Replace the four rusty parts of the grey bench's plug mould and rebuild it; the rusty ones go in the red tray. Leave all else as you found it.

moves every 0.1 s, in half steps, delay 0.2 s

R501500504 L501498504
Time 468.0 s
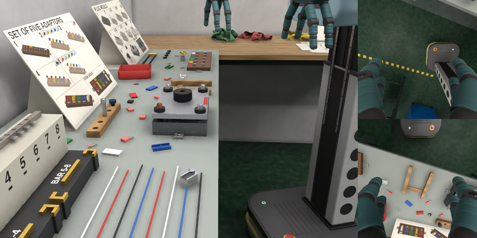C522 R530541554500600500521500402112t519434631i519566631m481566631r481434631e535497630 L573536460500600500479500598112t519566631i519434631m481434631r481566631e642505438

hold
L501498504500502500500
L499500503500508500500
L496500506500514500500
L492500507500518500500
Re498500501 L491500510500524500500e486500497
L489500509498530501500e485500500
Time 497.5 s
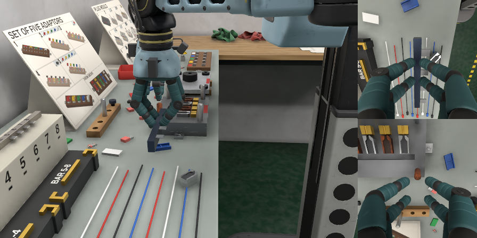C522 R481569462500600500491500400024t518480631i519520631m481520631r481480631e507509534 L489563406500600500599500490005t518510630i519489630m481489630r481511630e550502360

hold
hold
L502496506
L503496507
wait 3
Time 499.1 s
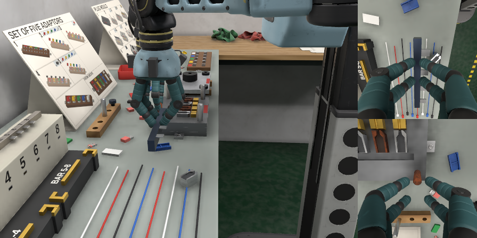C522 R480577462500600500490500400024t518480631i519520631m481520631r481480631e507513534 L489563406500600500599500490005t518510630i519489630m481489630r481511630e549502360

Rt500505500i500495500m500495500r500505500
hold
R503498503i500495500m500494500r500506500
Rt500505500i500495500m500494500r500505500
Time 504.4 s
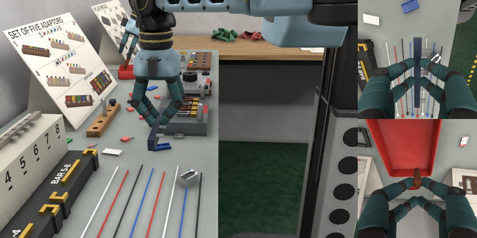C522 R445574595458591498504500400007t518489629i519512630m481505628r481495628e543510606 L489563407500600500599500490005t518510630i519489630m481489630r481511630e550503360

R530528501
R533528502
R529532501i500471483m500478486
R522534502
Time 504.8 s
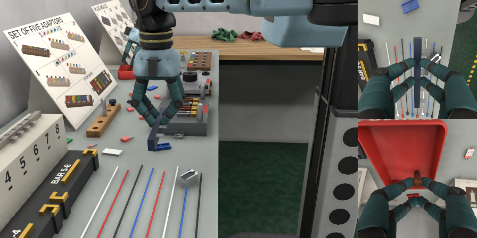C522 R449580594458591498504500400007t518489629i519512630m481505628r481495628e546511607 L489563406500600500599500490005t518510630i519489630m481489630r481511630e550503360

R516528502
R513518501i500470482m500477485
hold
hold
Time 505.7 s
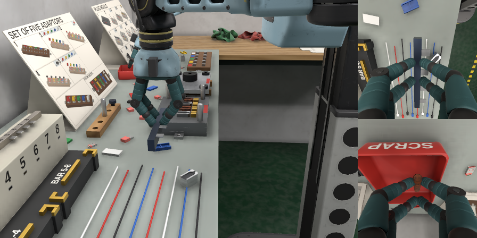C522 R453586595458591498504500400007t518489629i519512630m481505628r481495628e548512608 L489563407500600500599500490005t518510630i519489630m481489630r481511630e550503360

Rt500498500i500502500m500502500r500498500
Rt500497500i500503500m500503500r500497500
Ri500502499
Rm500506501r500495501
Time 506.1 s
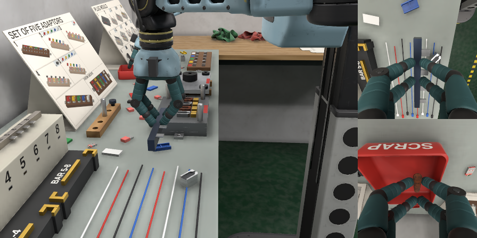C522 R453586595458591498504500400012t518487629i519514631m481507628r481492628e548512608 L489563407500600500599500490005t518510630i519489630m481489630r481511630e550503360

Rt500498501i500502500m500507502r500493502 Lt500477488m500538470
Rt500497501i500502501m500508502r500492502
Ri500502501
Rm500504501r500496501
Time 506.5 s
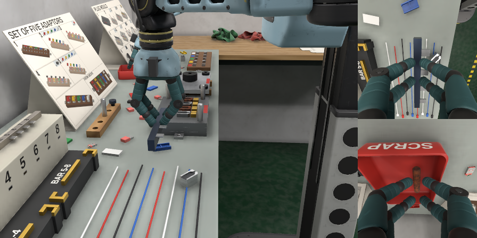C522 R453586595458591498504500400016t518484630i519516630m481514630r481487630e548512608 L489563407500600500599500490005t518511630i519489630m481489630r481511630e550503360

R503494501
R503486501r500498501
R503468501
R502448499
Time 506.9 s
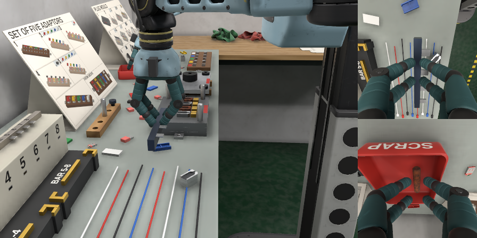C522 R453585595458591498504500400019t518483631i519517631m481517631r481483631e548512608 L489563407500600500599500490005t518511630i519489630m481489630r481511630e550503360

R502434495e504478505
R501426487e501474504
R498428468499500498500t501497500i500503500m500503500r500498500
R496436448499502498500
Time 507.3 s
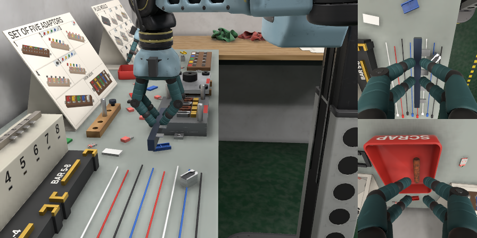C522 R453576594458591498504500400019t518483631i519517631m481517631r481482631e550509609 L489563407500600500599500490005t518511630i519489630m481489630r481511630e550503360

R494454421499504496500
R490472394500504494500
R488486373500504494500
R486494363500504494500
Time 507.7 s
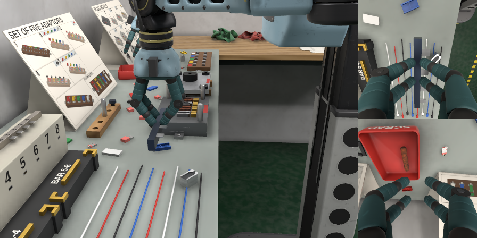C522 R452567582460591499503500400024t519480631i519520631m481520631r481480631e546507607 L489563407500600500599500490005t518511630i519489630m481489630r481511630e550502360

R485496362500504494500e423500453
R487498361500504494500
R488498363500506494500
R490498362500506494500
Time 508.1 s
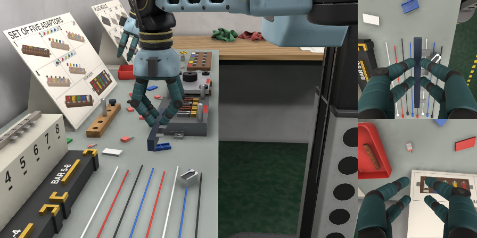C522 R449566559463593500500500400024t519480631i519520631m481520631r481480631e534507600 L489563407500600500599500490005t518511630i519489630m481489630r481511630e550502360

R487498361500506494500
R487498361500504494500e424498412
R487498361500504494500
R488496363498504494500
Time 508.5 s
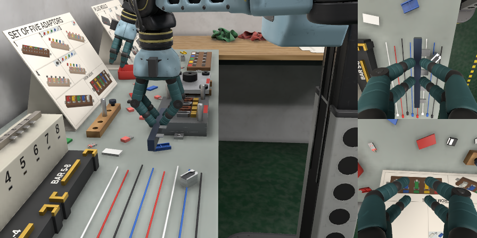C522 R447566536467595501497500400024t519480631i519520631m481520631r481480631e520508587 L489563406500600500599500490005t518511630i519489630m481489630r481511630e550502360

R488498363498504494500
R488498363498504494500
R489498364500504494500
R489498364498506494500
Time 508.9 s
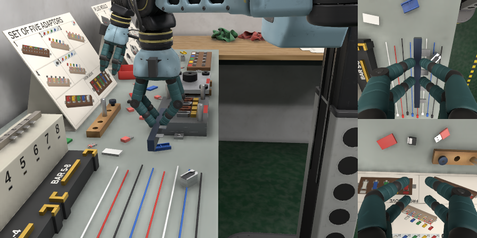C522 R444566512471596502494500400024t519480631i519520631m481520631r481480631e510508569 L489563406500600500599500490005t518511630i519489630m481489630r481511630e550503360

R490498373499504496500e476498365
R491498387499504496500
R494502414
R496512441499502498500
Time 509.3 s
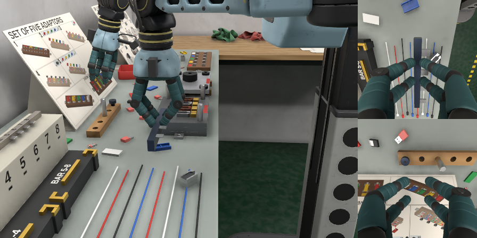C522 R442566490475597502491500400024t519480631i519520631m481520631r481480631e506508547 L489563406500600500599500490005t518511630i519489630m481489630r481511630e550503360

R499520466
R500526485
R501522497
hold
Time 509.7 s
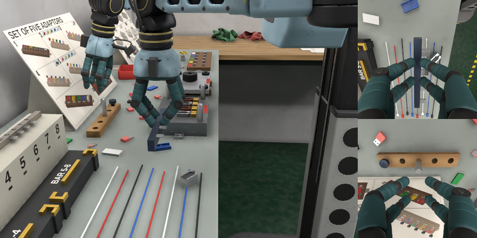C522 R441569481477597502490500400024t519480631i519520631m481520631r481480631e506510537 L489563406500600500599500490005t518511630i519489630m481489630r481511630e550503360

R503504503
hold
hold
R501506504
R501516504
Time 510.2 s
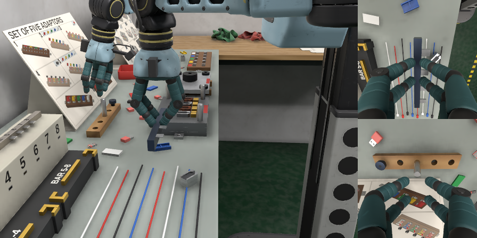C522 R441571481476597502490500400024t519480631i519520631m481520631r481480631e506511536 L489563406500600500599500490005t518511630i519489630m481489630r481511630e550503360

R501528502
R503536501
R503536501
R503530503
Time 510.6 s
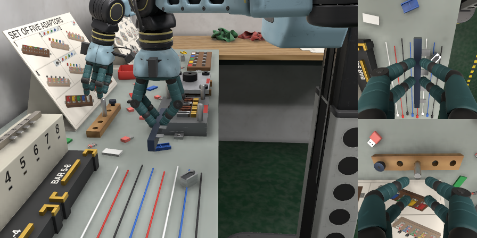C522 R441574481476597502490500400024t519480631i519520631m481520631r481480631e507513535 L489563406500600500599500490005t518511630i519489630m481489630r481511630e550503360

R503518503
hold
hold
Rt500504500i500495500m500496500r500506500
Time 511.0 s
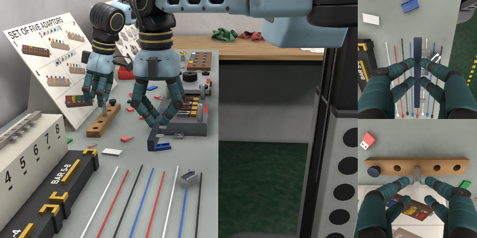C522 R441579481476597502490500400024t519480631i519520631m481520631r481480631e507515535 L489563406500600500599500490005t518511630i519489630m481489630r481511630e550503360

hold
Ri500495500m500496500
Rt500504500i500495500m500496500r500505500
Ri500495500m500496500
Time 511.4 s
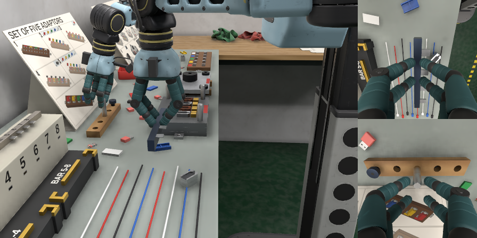C522 R441579481476597502490500400018t519483631i519517631m481517631r481485631e507515535 L489563406500600500599500490005t518511630i519489630m481489630r481511630e550503360

Rt500504500m500496500
Rt500503499i500493497m500494498r500508497
Rt500514493i500478488m500479489r500522488
Rt500522488i500466478m500469480r500533478
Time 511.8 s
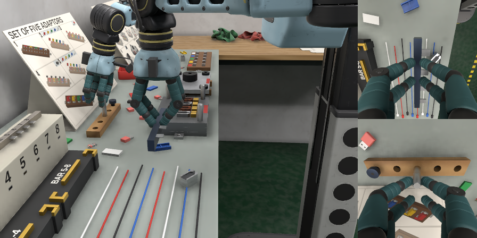C522 R441579481476597502490500400012t519486631i519513631m481513631r481488631e507515535 L489563406500600500599500490005t518511630i519489630m481489630r481511630e550503360

R503492501t500520489i500469480m500474483r500526482
R503486501i500469481m500476485r500524484
R503480503t499520490i500468480
R503480503m500475484r500525483
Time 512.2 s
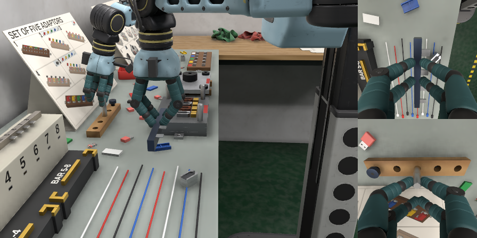C522 R441579481476597502490500400007t519488629i519511630m481507628r481497628e507514535 L489563406500600500599500490005t518511630i519489630m481489630r481511630e550503360

hold
hold
hold
R503496503
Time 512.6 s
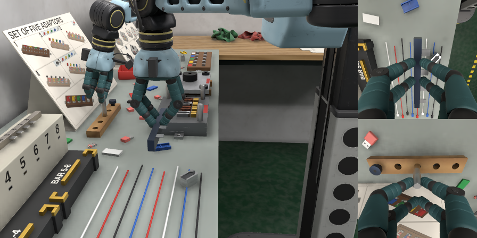C522 R441577481476597502490500400007t518488629i519511630m481507628r481497628e507514535 L489563406500600500599500490005t518511630i519489630m481489630r481511630e550503360

hold
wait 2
R503490503
R505480502
R507460501
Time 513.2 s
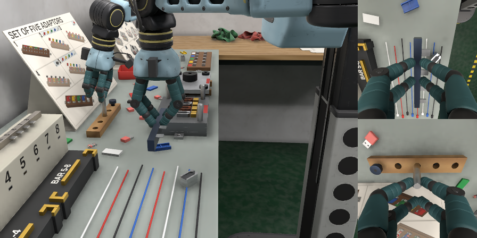C522 R441576481476597502490500400007t518488629i519511630m481507628r481497628e507513535 L489563406500600500599500490005t518511630i519489630m481489630r481511630e550503360

R511446500
R519438494e494464507
R532438487e495464509
R557448475
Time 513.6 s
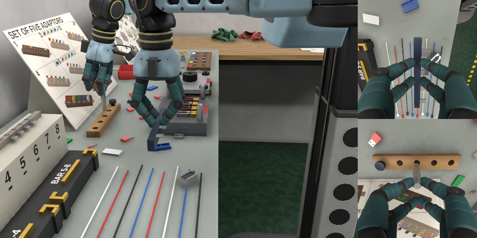C522 R442569481476597502490500400007t518488629i519511630m481507628r481497628e506510537 L489563406500600500599500490005t518511630i519489630m481489630r481511630e550503360

R578462464
R599476456
R612488451
R617496447
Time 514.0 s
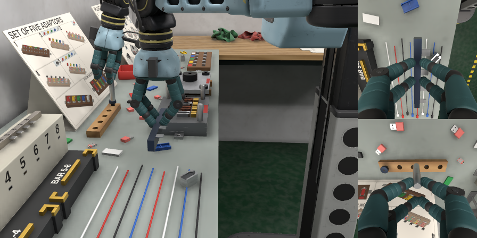C522 R452561475475597502490500400007t518488629i519511630m481507628r481497628e506506540 L489563406500600500599500490005t518511630i519489630m481489630r481511630e550503360

R617498447
R605500451t501519491i499468480r500524484
R592504456i499468480e502500473
R571514467i499468480m500476485
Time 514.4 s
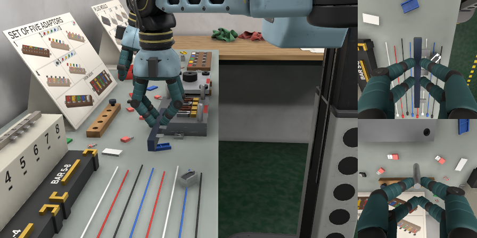C522 R471561467475597502490500400007t518488629i519511630m481507628r481497628e506507539 L489563406500600500599500490005t518511630i519489630m481489630r481511630e550503360

R549526478i499468480
R529530491i498469480
R514526497i498469480
R507516501i498469481r500523484
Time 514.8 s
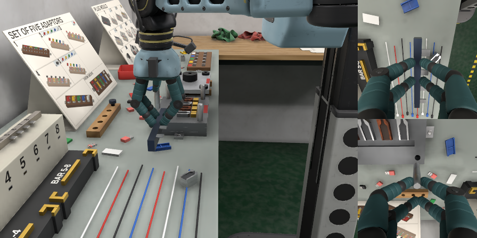C522 R480565462476597502490500400007t519488630i519511630m481507628r481497628e506508536 L489563406500600500599500490005t518511630i519489630m481489630r481511630e549503360

Ri498469481
Ri498469481
Ri498469481
Rt500519491i498469481m500477486
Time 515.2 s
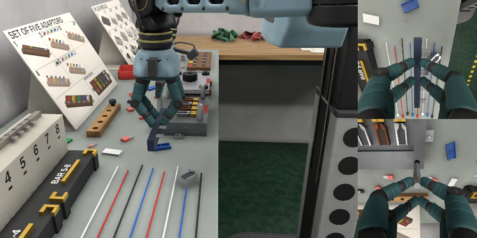C522 R481567462476597502490500400007t519488629i519511630m481507628r481497628e506509536 L489563406500600500599500490005t518511630i519489630m481489630r481511630e549503360

R501498502i498469481
Ri498469481
Ri498469481r500523485
R503502501i498469481
R503508501i498470481
R502518499i498470481
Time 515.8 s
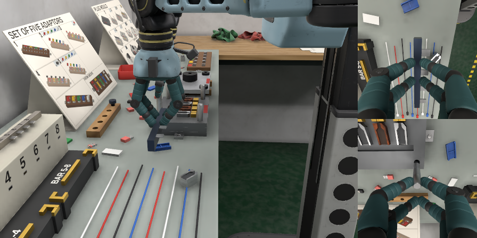C522 R481567462476597502490500400007t519488630i519511630m481507628r481497628e506509536 L489563406500600500599500490005t518511630i519489630m481489630r481511630e549503360

R501526502i498470481
R503530501i499470481
R503532501t500518491i499470481
R503530501i499470481
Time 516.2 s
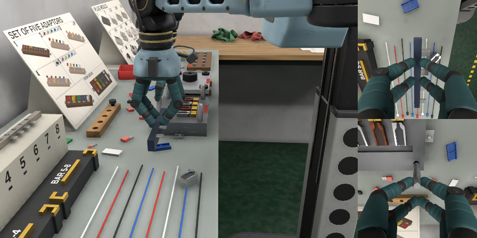C522 R481570461476597502490500400007t519488630i519511630m481507628r481497628e506511536 L489563406500600500599500490005t518511630i519489630m481489630r481511630e549503360

R503526503i499470481
R503520503t500519491i499469481
Ri499469481m500476485r500523484
Ri499469481
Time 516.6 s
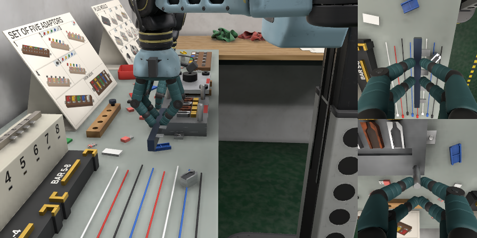C522 R481575461476597502490500400008t519488629i519511630m481507628r481497628e507513535 L489563406500600500599500490005t518511630i519489630m481489630r481511630e549503360

Ri499469481 Lt501478488i499538470m499538469r499463472
Ri499469481
Ri499470481m500477486r500523485
Rt500514494i499476487m500482490r500518489
Rt500505498i500491497m500494497r500506497
Rt500499500i500501500m500501500r500499500
Rt500497500i500503500m500503500r500497500
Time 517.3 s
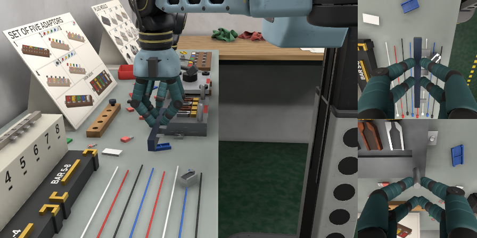C522 R481577461476597502490500400008t519487630i519511630m481507628r481497628e507514535 L489563406500600500599500490005t519511630i519490630m481490630r481511630e549503360

Rt500496500i500504500m500504500r500496500
R501500502
hold
Ri500502500m500502500r500496500
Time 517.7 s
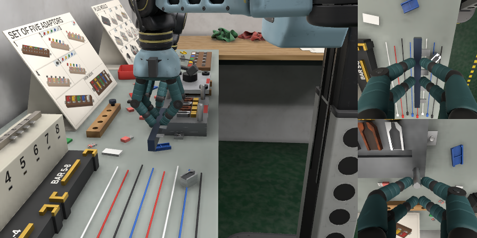C522 R481576461476597502490500400015t519484630i519515631m481510628r481493628e507514535 L489563406500600500599500490005t519511630i519490630m481490630r481511630e549503360

Rt500501500m500502501r500494501
Rt500500501i500502500m500505502r500492502
R503496503t500499501i500502500m500505502r500493502
R503488503
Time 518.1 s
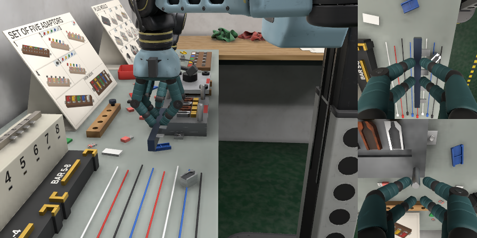C522 R481577461476597502490500400018t519483630i519517631m481513629r481489629e507514535 L489563406500600500599500490005t519511630i519490630m481490630r481511630e549503360

R503476503m500503501r500497501
R503456503m500502501r500498501
R509440507499500498500i500499500m500500501r500499501
R521438520499500492500m500501500
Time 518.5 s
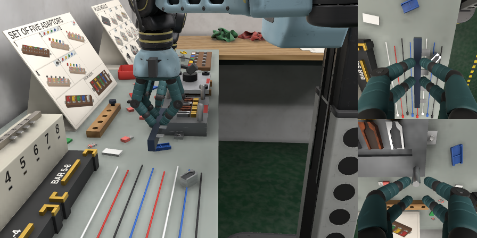C522 R481574461476597502490500400021t519482631i519518631m481517630r481483630e507512536 L489563406500600500599500490005t519511630i519490630m481490630r481511630e549503360

R537446533498500486500
R556468553499500477500m500501500e496492555
R570488567497500471500
R570516567498500468500
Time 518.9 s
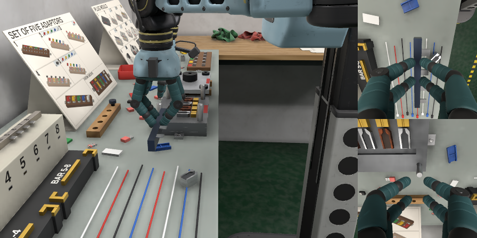C522 R484565464481598501490499400020t519482631i519518631m481518631r481482631e506509541 L489563406500600500599500490005t519511630i519490630m481490630r481511630e549503360

R560540558498500473500
R542560539499500481500i500501500
R524568523500500489500
R513560510
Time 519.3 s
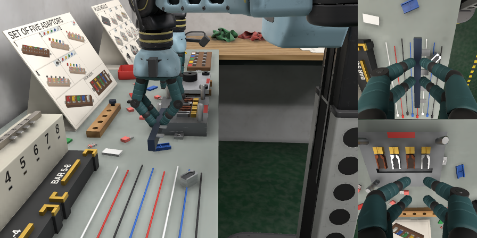C522 R495568475496600500490499400020t519482631i519518631m481518631r481482631e507514552 L489563407500600500599500490005t519511630i519490630m481490630r481511630e550503360

R507544506
R504524505
R503510503
hold
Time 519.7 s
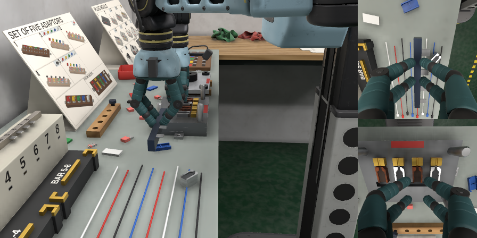C522 R497577476500600500490500400020t519482631i519518631m481518631r481482631e508518552 L489563406500600500599500490005t519511630i519490630m481490630r481511630e550503360

hold
hold
R500506500
R500514500
R500522500
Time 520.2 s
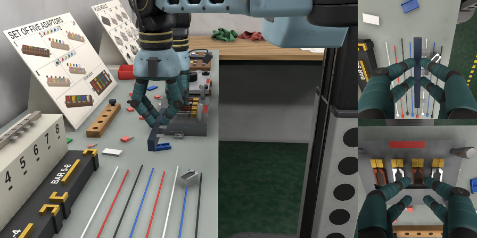C522 R497578476500600500490500400021t519482631i519518631m481518631r481482631e508518552 L489563406500600500599500490005t519511630i519490630m481490630r481511630e550503360

R503526501
R503526501
R503524501
R503516501
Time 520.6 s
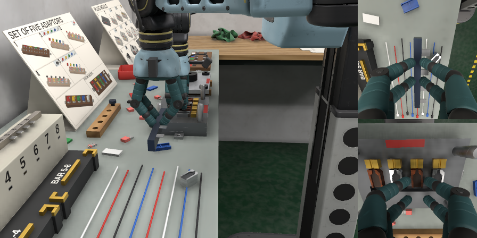C522 R497583476500600500490500400020t519482631i519518631m481518631r481482631e508520552 L489563406500600500599500490005t519511630i519490630m481490630r481511630e550503360

hold
Ri500503501m500496500r500503500
Rt500509497i500487495m500484494r500516494
Rt500520491i500472486m500470485r500531484
